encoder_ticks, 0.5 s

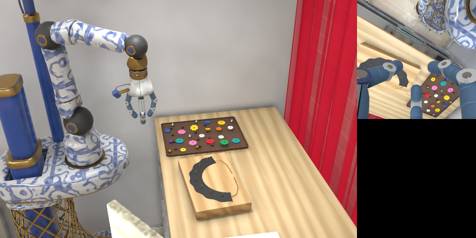R joints 24 -14 -6 111 -1 83 -119, 302 -145 1162, 0 0 -100, 0 100 0, 42, tips 0 -31 147, 24 14 147, -24 14 147. Torso joints 521. Base. Camera 284 -1362 1871, 10 85 -52, 99 -14 -4
2321,1892,1984,3308,2033,2991,691,42,0,-31,147,24,14,147,-24,14,147,521,0,0,2048

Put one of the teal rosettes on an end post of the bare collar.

2321,1891,1982,3308,2033,2992,689,33,0,-28,147,23,14,146,-23,14,146,521,65,9,2035
